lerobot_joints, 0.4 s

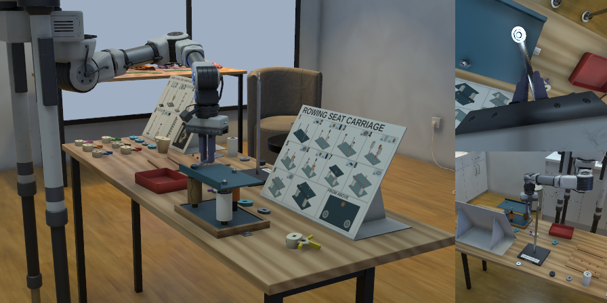R joints -14 100 96 125 86 81 38, 512 -288 138, 2 2 -100, -54 84 0, 13. Torso joints 605. Base. Camera -299 -1731 539, 51 83 -23, 85 -52 0
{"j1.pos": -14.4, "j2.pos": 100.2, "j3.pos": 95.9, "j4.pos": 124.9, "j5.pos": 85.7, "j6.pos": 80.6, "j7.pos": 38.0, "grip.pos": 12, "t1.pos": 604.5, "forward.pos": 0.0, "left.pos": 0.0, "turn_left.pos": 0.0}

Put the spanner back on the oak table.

{"j1.pos": -14.4, "j2.pos": 100.4, "j3.pos": 95.4, "j4.pos": 124.7, "j5.pos": 85.2, "j6.pos": 80.9, "j7.pos": 39.1, "grip.pos": 0, "t1.pos": 604.6, "forward.pos": 0.1, "left.pos": 0.0, "turn_left.pos": 0.0}
